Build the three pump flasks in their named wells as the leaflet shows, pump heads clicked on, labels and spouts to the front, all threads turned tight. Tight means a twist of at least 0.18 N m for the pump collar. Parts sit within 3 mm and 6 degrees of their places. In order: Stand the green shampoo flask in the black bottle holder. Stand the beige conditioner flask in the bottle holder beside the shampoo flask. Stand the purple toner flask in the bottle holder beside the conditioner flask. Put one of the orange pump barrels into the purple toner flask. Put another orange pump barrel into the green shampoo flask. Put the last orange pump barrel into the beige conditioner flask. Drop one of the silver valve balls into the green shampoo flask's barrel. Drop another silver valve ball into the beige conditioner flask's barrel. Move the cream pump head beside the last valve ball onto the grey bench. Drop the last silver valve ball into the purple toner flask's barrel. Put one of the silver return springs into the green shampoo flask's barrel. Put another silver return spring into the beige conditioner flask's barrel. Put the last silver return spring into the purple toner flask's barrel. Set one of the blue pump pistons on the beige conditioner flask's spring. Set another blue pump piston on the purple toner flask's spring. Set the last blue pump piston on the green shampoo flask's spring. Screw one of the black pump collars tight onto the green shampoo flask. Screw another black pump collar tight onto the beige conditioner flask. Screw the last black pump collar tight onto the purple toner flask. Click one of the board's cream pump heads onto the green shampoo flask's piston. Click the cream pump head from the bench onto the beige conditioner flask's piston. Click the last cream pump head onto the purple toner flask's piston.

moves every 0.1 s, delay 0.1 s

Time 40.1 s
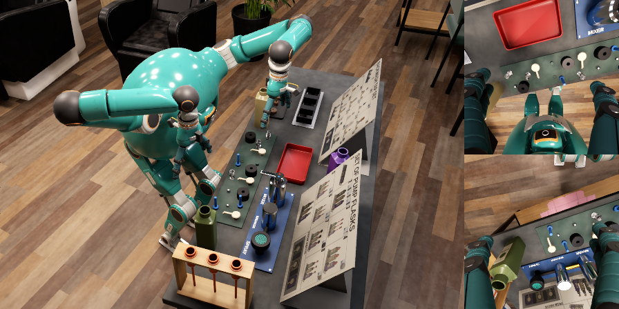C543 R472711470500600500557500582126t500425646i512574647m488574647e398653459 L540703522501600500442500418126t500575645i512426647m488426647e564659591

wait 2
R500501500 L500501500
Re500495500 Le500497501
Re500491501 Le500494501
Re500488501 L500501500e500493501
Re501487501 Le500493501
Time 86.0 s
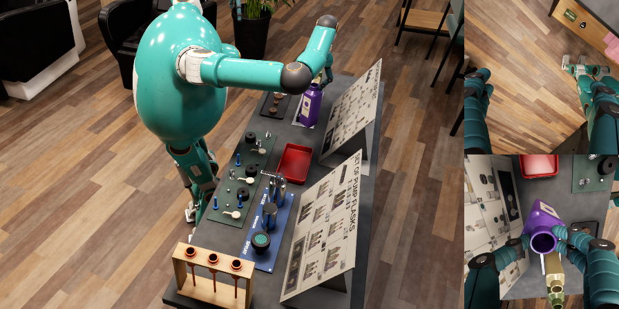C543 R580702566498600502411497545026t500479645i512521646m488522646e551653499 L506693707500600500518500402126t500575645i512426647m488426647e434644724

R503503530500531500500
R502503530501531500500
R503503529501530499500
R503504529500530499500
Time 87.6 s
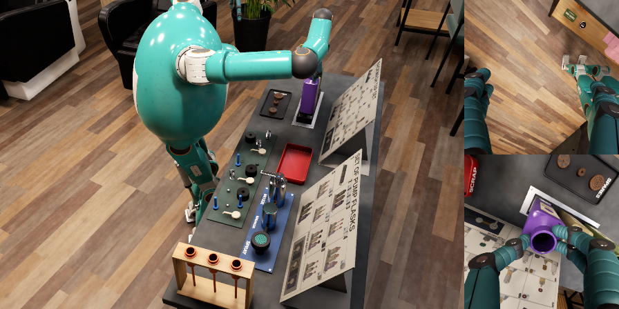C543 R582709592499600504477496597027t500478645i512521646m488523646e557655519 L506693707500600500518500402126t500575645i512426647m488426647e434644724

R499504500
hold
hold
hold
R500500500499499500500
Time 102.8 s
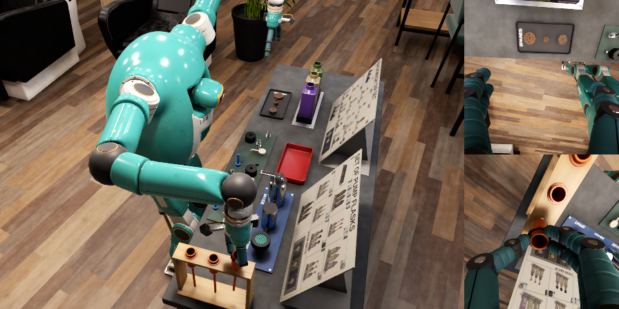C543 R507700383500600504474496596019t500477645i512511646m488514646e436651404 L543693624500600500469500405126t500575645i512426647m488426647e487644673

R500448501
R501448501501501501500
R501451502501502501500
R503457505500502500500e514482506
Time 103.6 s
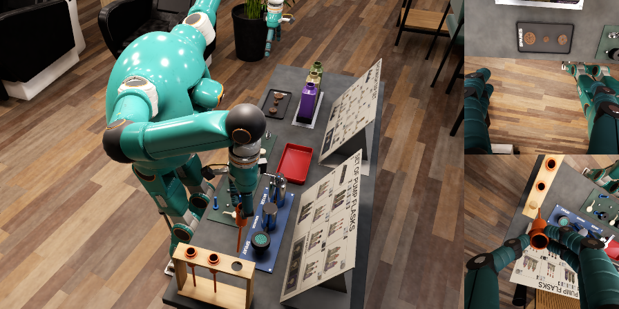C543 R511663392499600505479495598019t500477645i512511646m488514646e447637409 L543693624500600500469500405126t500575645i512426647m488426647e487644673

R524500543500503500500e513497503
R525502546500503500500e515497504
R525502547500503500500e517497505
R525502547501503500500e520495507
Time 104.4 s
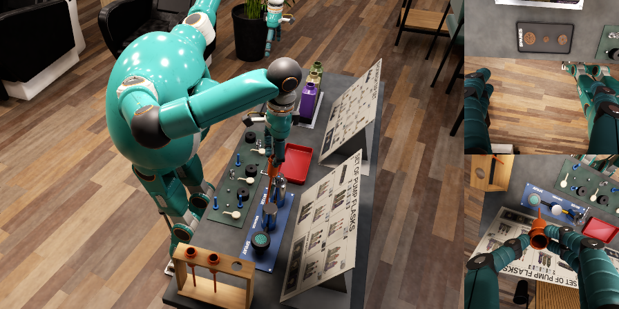C543 R532665433499600504488496599019t500477645i512511646m488514646e464632416 L543693624500600500469500405126t500575645i512426647m488426647e487644672

R525501547501503500500
R525503546500503500500
R525502546500503499500
R525502547501503499500
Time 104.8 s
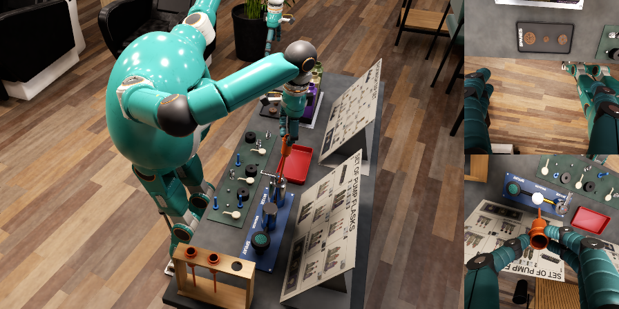C543 R543666454499600504493496600019t500477645i512511646m488514646e477630424 L543693624500600500469500405126t500575645i512426647m488426647e487644673

R525502547501503499500
R524502547500504500500
R525502547500504500500
R525502547500503499500
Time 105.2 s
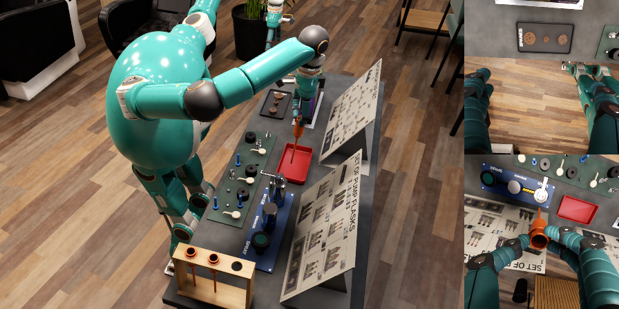C543 R554667475500600505499495600019t500477645i512511646m488514646e491629438 L543693624500600500469500405126t500575645i512426647m488426647e487644673

R524503546500503499500
R523503544500503500500
R522502541500503500500
R518501533500502499500
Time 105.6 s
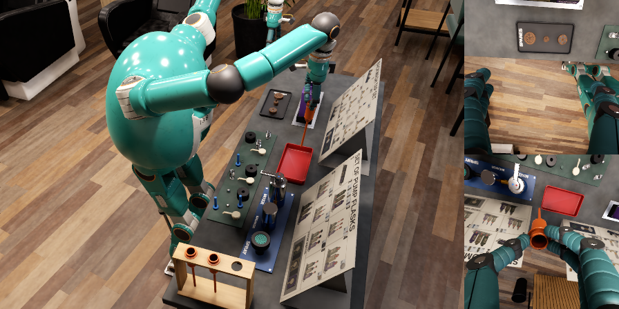C543 R564668495499600505503496600019t500477645i512511646m488514646e502629456 L543693624500600500469500405126t500575645i512426647m488426647e487644673

R512501522500501499500m500488496
R505500510
hold
hold
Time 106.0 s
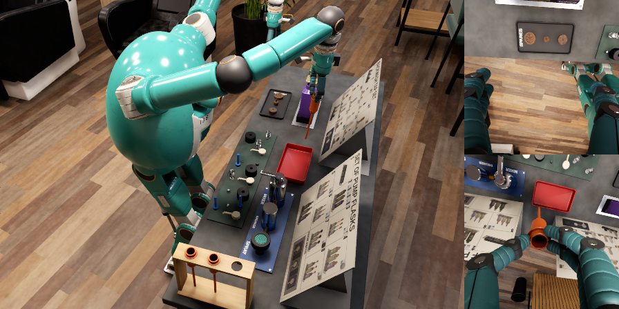C543 R567668501500600504504496600018t500477645i512511646m488513647e504629462 L543693624500600500469500405126t500575645i512426647m488426647e487644673

hold
B500501502
B501505511
B503510525
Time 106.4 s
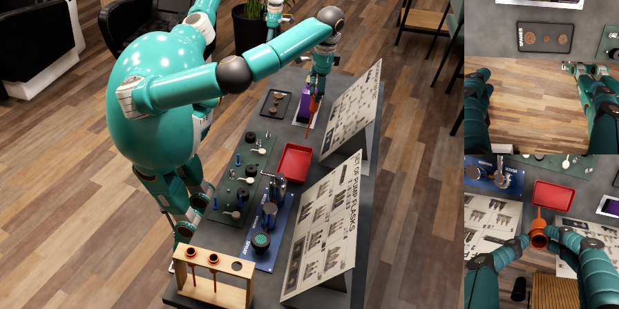C543 R567668502500600505504495600018t500477645i512511646m488513647e504629462 L543693624500600500469500405126t500575645i512426647m488426647e487644673

B504516540
R501501503 B504521552
B505525561
B505527568
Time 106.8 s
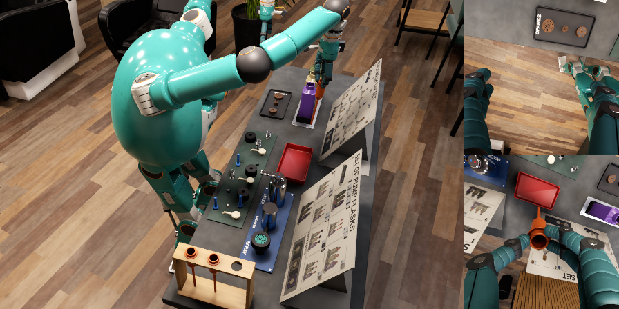C543 R575668525500600505490495599018t500477645i512511646m488513647e516629475 L535693643500600500482500402126t500575645i512426647m488426647e475644682

B505528571
B505528570
B505527566
B505524559
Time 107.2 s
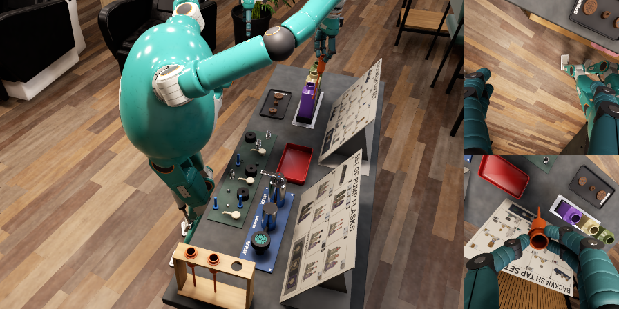C543 R581668565499600504469496595018t500477645i512511646m488513647e535629502 L516693672500600500504500400126t500575645i512426647m488426647e450644696

B504520550
Ri500491497m500488495 B503515538
B502509524
hold
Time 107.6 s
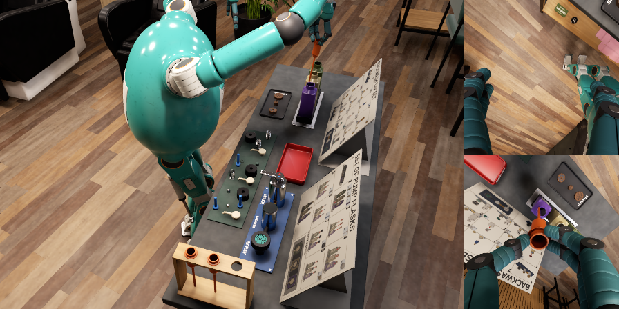C543 R580668592498600504456496589018t500477645i512511646m488513647e545629527 L501693689500600499518499402126t500575645i512426647m488426647e428644704

hold
R501500498501500500500
hold
hold
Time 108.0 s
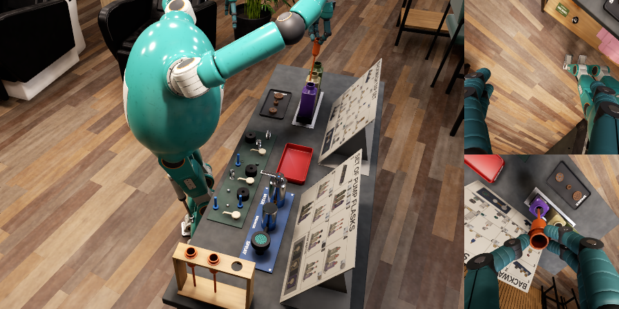C543 R581668591498600505456495589018t500477645i512511647m488513647e545629527 L501693688500600500518500402126t500575645i512426647m488426647e428644704

hold
hold
hold
R499510501501500497500
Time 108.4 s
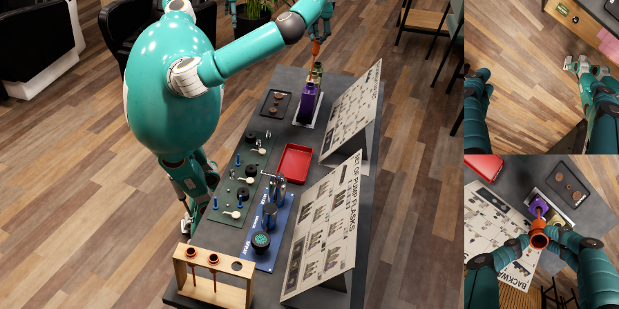C543 R581668592498600505456495589018t500477645i512511647m488513647e545629527 L501693688500600500518500402126t500575645i512426647m488426647e428644704

R499521503501500495500
R500532502
R501540500500500499500
R501547500
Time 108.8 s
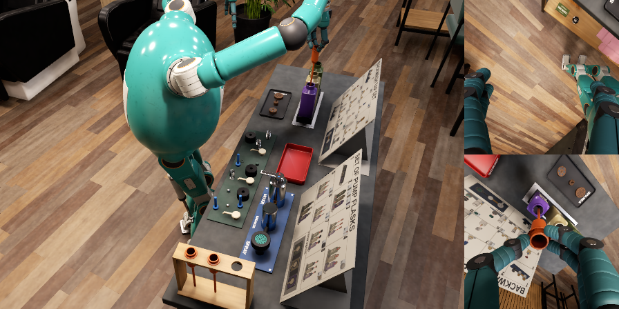C543 R581681593503600505455496589018t500477645i512511647m488513647e548634522 L501693688500600500518500402126t500575645i512426647m488426647e428644704

R500547500
R500542499
R500535499t500510497m500487494
R500527500
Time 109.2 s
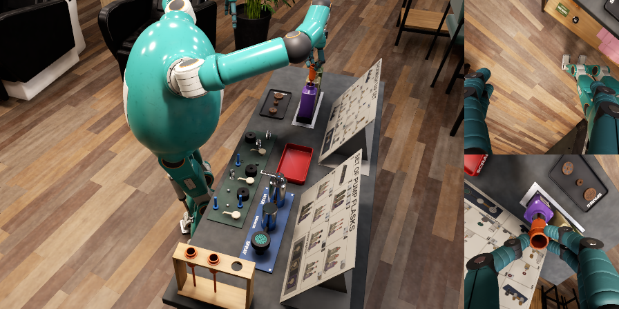C543 R581700592503600505456497589018t500477645i512511647m488513647e551643520 L501693688500600500518500402126t500575645i512426647m488426647e428644704

R499520500
R500516500
R500514500
R500512500
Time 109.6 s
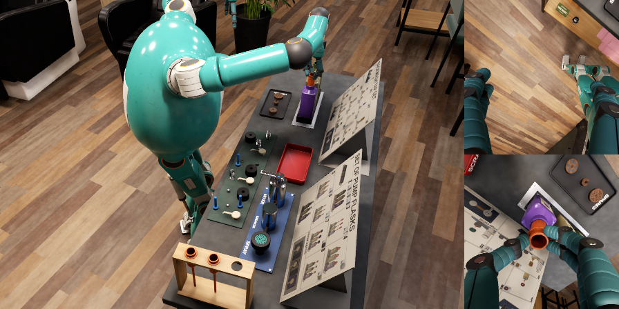C543 R581708592503600505455496589018t500476645i512510646m488513646e552647520 L501693688500600500519500402126t500575645i512426647m488426647e428644704

R500509500
R500505500
R500502500
hold
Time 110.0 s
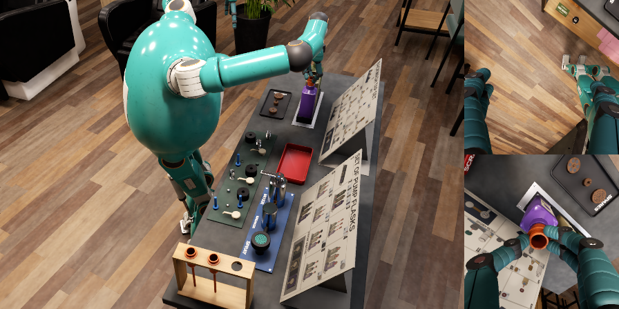C543 R581711592503600505455496589018t500476645i512510646m488513646e552648520 L501693688500600500518500402126t500575645i512426647m488426647e428644704

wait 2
R500502500
R500504500
R500506500
R500505500
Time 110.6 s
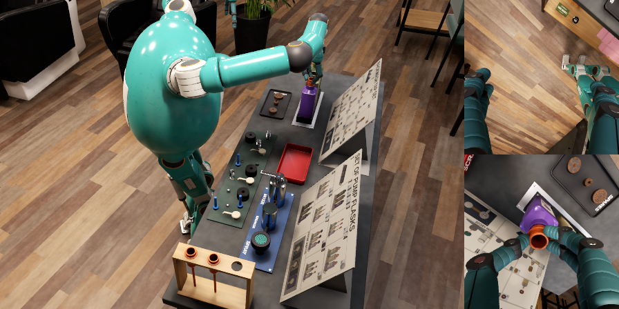C543 R581712592503600505455496589018t500476645i512510646m488513646e552649520 L501693688500600500518500402126t500575645i512426647m488426647e428644704

R500505500
R500505500
R500505500
R500505500
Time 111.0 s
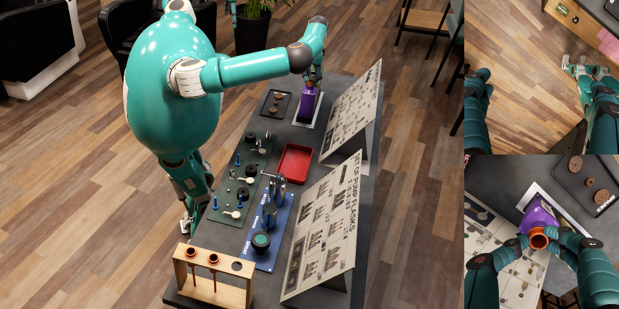C543 R581714592503600506455496589018t500476645i512510646m488513646e553650520 L501693688500600500518500402126t500575645i512426647m488426647e428644704

hold
hold
R500500500
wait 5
Rt500506499i500496498m500493497
Rt500501500i500499500m500499500
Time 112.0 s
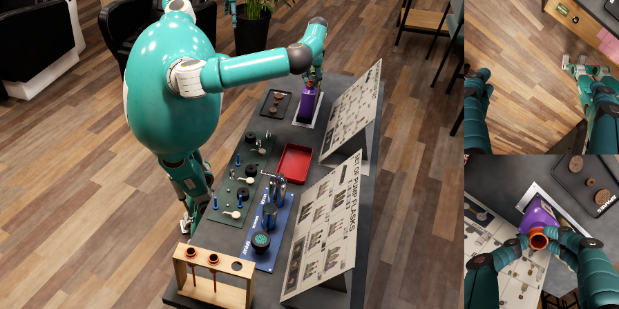C543 R581715593503600505455496589019t500476645i512510646m488513646e553650520 L501693688500600500518500402126t500575645i512426647m488426647e428644704

Rt500499500i500501500m500501500
Rt500498500i500503500m500503500
Rt500496500i500504500m500504500
Rt500493500i500511500m500510500
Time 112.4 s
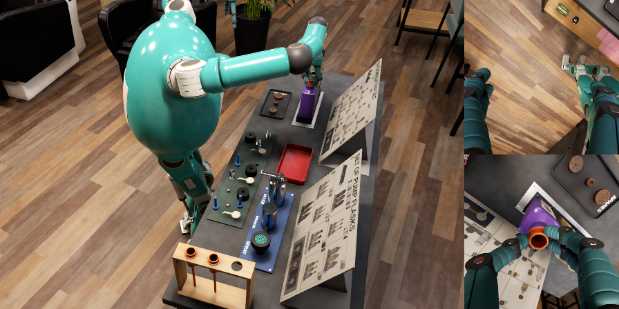C543 R581715592503600505455496589023t500474645i512512646m488515647e553650520 L501693688500600500518500402126t500575645i512426647m488426647e428644704

Ri500513500m500510500
Rt500499500
Rt500503500
Rt500505500
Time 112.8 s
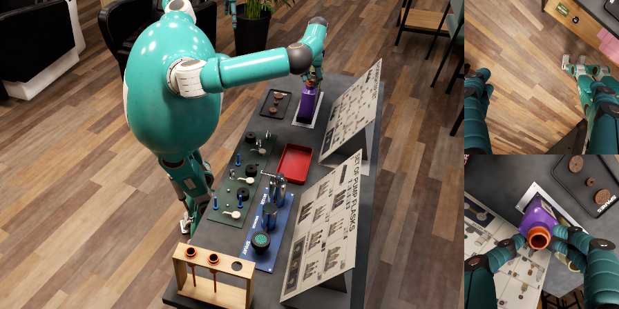C543 R581715593503600505455496589038t500468645i512523647m488524647e553650520 L501693688500600500518500402126t500575645i512426647m488426647e428644704

Rt500503500m500501500
hold
hold
R499492497 L505501490500498500500t500492500i500508500m500508500
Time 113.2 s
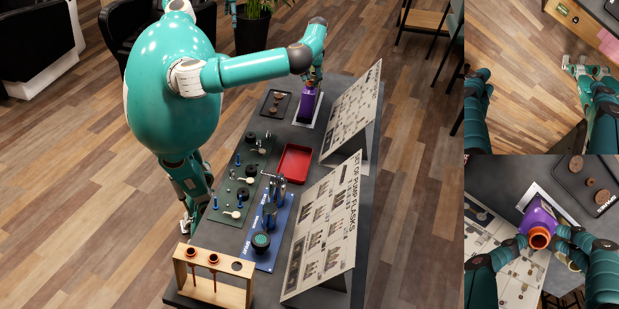C543 R581715593503600505455496589036t500473645i512526647m488526647e553650520 L501693688500600500518500402126t500575645i512426647m488426647e428644704

R497484492 L510502478500495500500t500488500i500512500m500512500
R493481480 L515502467501493500500t500489500i500511500m500511500
R489483468 L519503458501491500500t500491500i500511500m500511500
R486486458 L521504453500490500500t500493500i500511500m500511500
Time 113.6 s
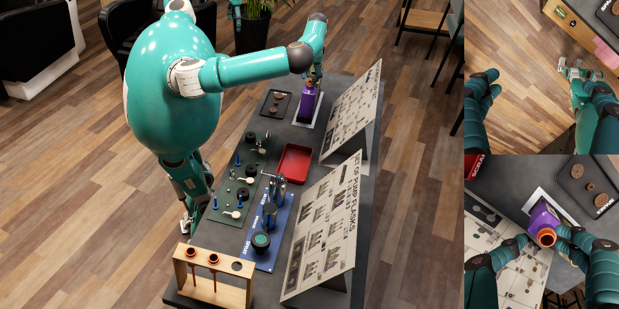C543 R578708584503600506455496589036t500473645i512526647m488526647e552645510 L507694675500600501529501404105t500562646i512440647m488440647e440640705

R484489452499500501500 L522504452500490501500t500494500i500511500m500511500
R483491450 L523503451500489501500t500494500i500511500m500511500
R483493450499500501500 L523503451500489500500t500494500i500511500m500511500e554485490
R482493450499500501500 L522504452500489500500t500493500i500511500m500511500
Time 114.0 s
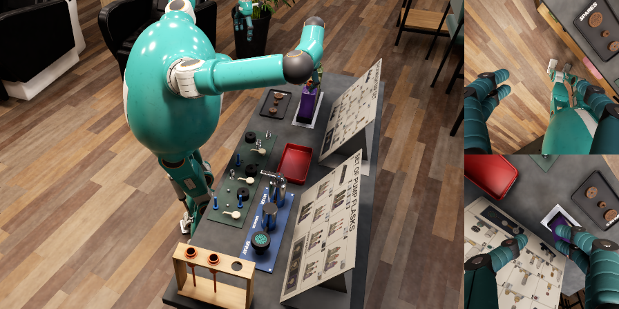C543 R571703562503600505455497589036t500473645i512526647m488526647e547642488 L517696653499600501543502410084t500554646i512453647m488453647e464635703

R482493450499500501500 L522504452500489500500t500492500i500511500m500511500
R483493451499500501500 L522504452500489500500t500491500i500512500m500512500
R483493451 L522504452500489500500t500491500i500512500m500512500
R482493450499500501500 L523504451500489500500t500491500i500505500m500505500e548491466
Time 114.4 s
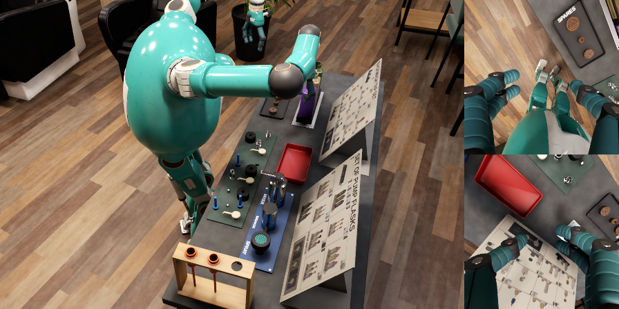C543 R563700540502600504455497590036t500473645i512526647m488526647e535640468 L527698632498600502558503419060t500544646i512467647m488467647e488631693

R482493449498500501500 L522504451500490500500t500491500i500506500m500506500e544491462
R483493450 L522503452500490500500t500489500e540494460
R483494451499500501500 L522504453500489500500t500498499i500503499m500503499e537497459
R482493450499500501500 L523504452500489499500t500490498i500509498m500509498e534499456
